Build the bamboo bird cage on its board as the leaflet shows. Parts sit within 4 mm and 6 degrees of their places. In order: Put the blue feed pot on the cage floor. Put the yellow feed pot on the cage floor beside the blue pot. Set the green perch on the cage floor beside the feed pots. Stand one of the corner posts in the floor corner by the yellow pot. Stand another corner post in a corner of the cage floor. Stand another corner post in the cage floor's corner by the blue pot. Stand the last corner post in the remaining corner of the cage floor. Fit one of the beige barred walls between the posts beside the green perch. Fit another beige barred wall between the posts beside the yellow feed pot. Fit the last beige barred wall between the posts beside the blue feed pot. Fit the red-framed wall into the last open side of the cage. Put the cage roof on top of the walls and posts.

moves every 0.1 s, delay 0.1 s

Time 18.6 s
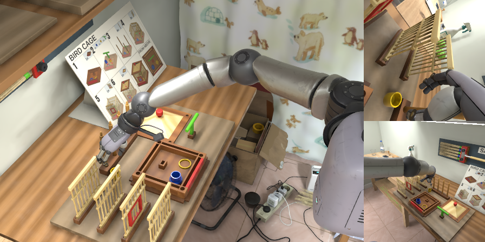C542 R449730463480596521426500433041t513513605i520566605m505566605r491534555e540653470

R501522499
hold
hold
hold
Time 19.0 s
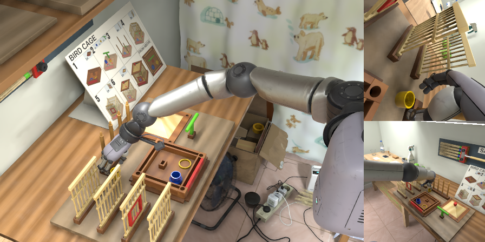C542 R450738463480596521427499432041t513513605i520566605m505566605r491534555e539660467

hold
hold
R502505498
R503512498
R503517498
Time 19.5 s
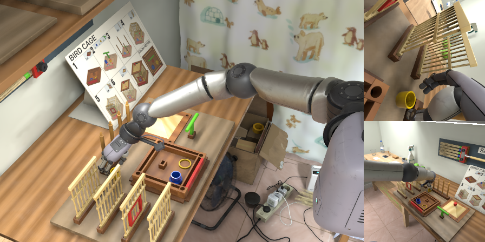C542 R450738463480596521427499432041t513513605i520566605m505566605r491534555e539661467

R502518498
R501513498
hold
hold
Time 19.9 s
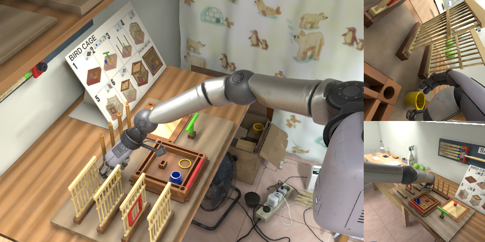C542 R450744462480596521427500432041t513513605i520566605m505566605r491534555e539665465

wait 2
Rt500506500i500495500m500495500
hold
Rt500506500m500495500
Rt500505500i500496500m500495500
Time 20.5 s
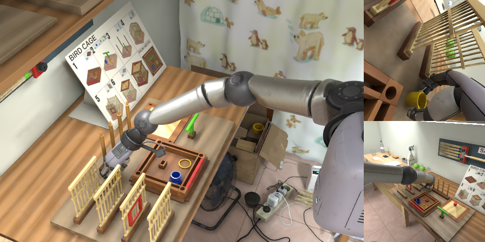C542 R450744462480596521427499432033t513517605i520562605m505563605r491534555e539665464

Rt500504500i500496500m500495500
Rt500504500i500496500m500495500
Rt500500499i500496501m500500499
Rt500504499i500499500m500498499
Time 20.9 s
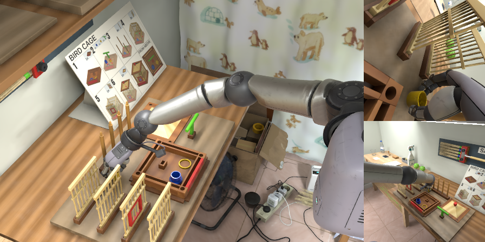C542 R450744462480596521427499432026t513520605i520559605m505559606r491534555e539665464

Rt501511497i500497499m500495498r500500499
Rt501518496i499494498m500492498r500500497
R501495499t501518495i499493498m499491497
R501487499i499492498m499490497
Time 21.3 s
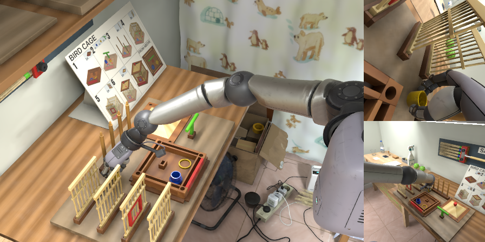C542 R450744462480596521427499432024t513522604i520558605m506558605r491534554e539665464

R504476500501501500500t501511498i499495499m500492498r500500498
R512465502r500500498
R526463504501504500500t501511497r500500498
R544470507500506500500t501513497r500500498e531452536
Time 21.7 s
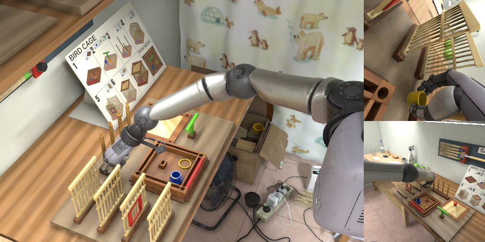C542 R451739463480595522426500432024t513522605i520557605m505558606r491534551e540660468

R558481509500508499500t501515496i500494498r500501498
R566490509499509499500t501516495i499493498m499491497r500501498
R569494507499509499500t501517495r500501498
R571496507498510499500
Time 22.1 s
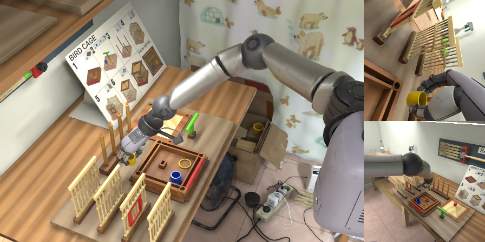C542 R465731466481595524422500438023t513522605i520557605m505558606r491535549e549644478

R572496511499510499500r500501499
R572495514500511499500
R566500515500511499500
R557510513501509499500
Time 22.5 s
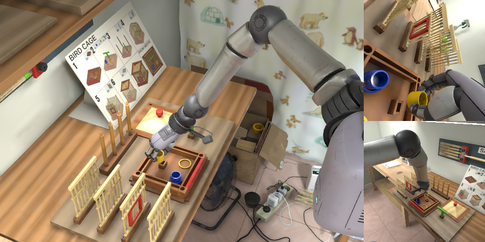C542 R486730468483596524416499445023t513522604i519557605m504558606r491536547e551625476

R542518509501507499500
R525523505t500511497i500496499m501493497
R512519501
R504512500
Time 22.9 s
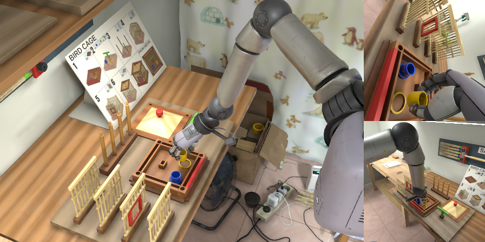C542 R502734472486596526412500453023t513522604i520557605m505558606r491536547e552622475

Rm500493498
hold
hold
hold
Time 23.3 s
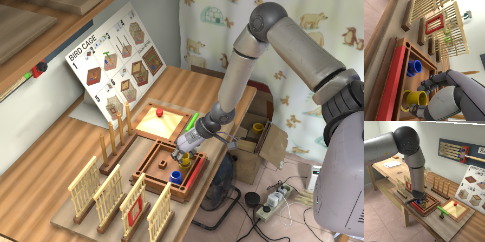C542 R502737472487596526412500453023t513522604i520557605m506558605r491536547e551624475

R500500499499500500500
R501500500498500500500e510504508
R501500500497500501500
R501500501497500501500
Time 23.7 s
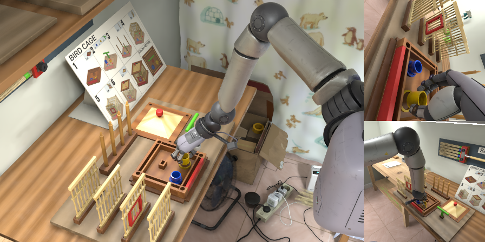C542 R503738472487596525412500453023t513522604i520557605m506558605r491536547e551624475

R501501500497500501500
R501503500
R501506499
R500507499
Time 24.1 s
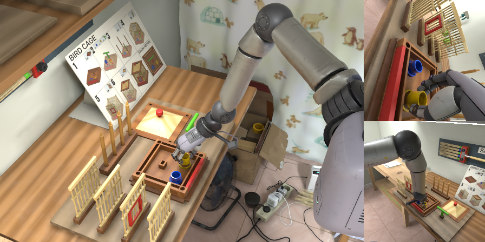C542 R503738473486596522412498453023t513522604i520557605m506558605r491536547e555626478

R500507499
R500507499
R500506499
hold
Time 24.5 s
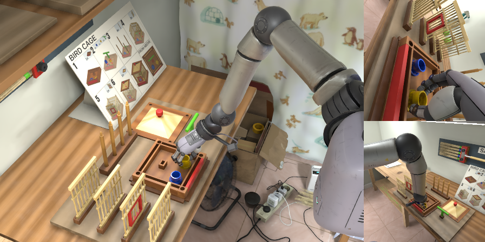C542 R503741473486596522412498453023t513522604i520557605m506558605r491536547e554628479

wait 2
Ri499495499
Rt501512497
Rt501514496i499494498m499492497
Rt501507499i500497500m500496499
Rt500499500i500501500m501500500
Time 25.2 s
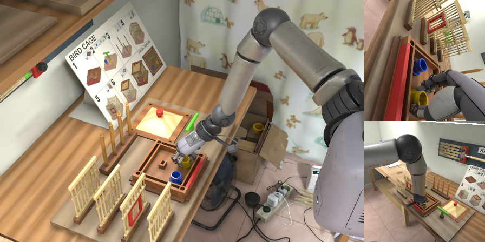C542 R503741473486596522412498453023t512522604i520557605m505558605r491536547e554629479

Rt500498500i500502500m501502500
Rt500497500i500503500m500503500
Rt500497500i500504500m500504500
Rt500497500i500503500
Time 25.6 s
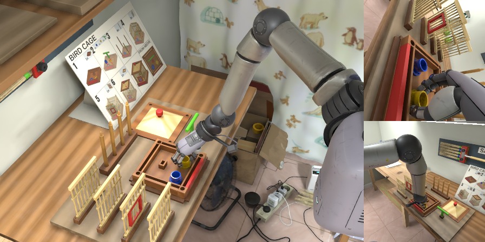C542 R503741473486596522412498453028t512519605i520559605m506560605r491536547e554629479

Rr500499503
Rr500498505
Rm499499500r500498506
Rr500499505
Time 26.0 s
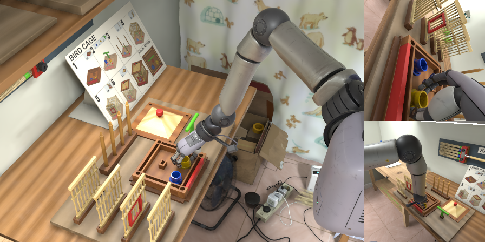C542 R503742473486596522412498453034t512517605i520562605m506563606r492534551e554629479

R500494499
R500487499r500500502
R501477502499502500500
R502469508498506500500
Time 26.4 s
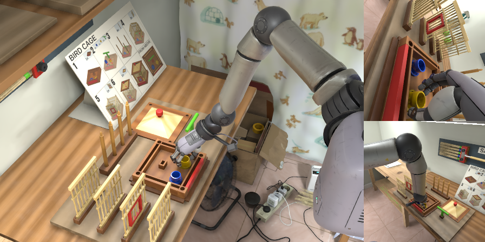C542 R503740473486597522412498453033t512517605i520562605m505562606r492534555e554628479

R503469515497511500500
R504476522495517500500
R504484527494520499500
R504489530493522499500
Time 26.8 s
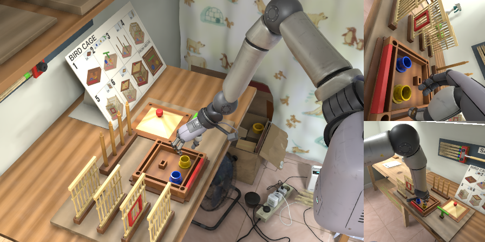C542 R504731477488597520407496464033t512517605i520562605m505562606r492534555e560622479

R504492531493523499500
R505493531493523499500
R504493531493523499500
R504492531493523499500
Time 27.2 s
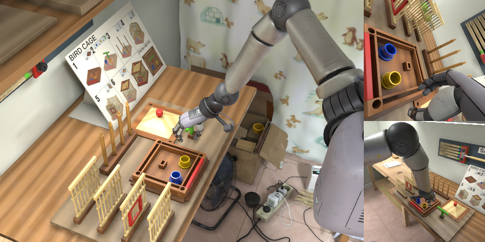C542 R505729487494599514401496488033t512517605i520562605m505562606r492534555e564621481

R504492532493523499500
R505492532493524499500
R505492532494524499500
R505493531494523499500
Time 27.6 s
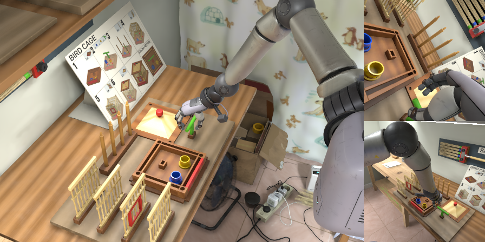C542 R506727497498600507401497513033t512517605i520562605m505562606r492534555e567620482

R504500529494521499500
R504513524495518499500
R503523518496513500500
R502526510
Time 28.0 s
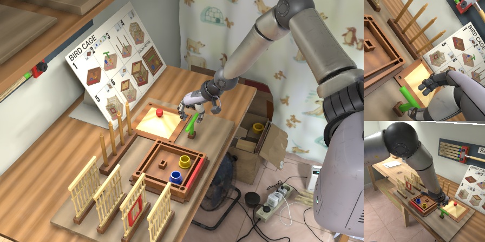C542 R507728506500600501406500535033t512517605i520562605m505562606r492534555e567620482

R501521504
R501513500500501500500
hold
R500501499
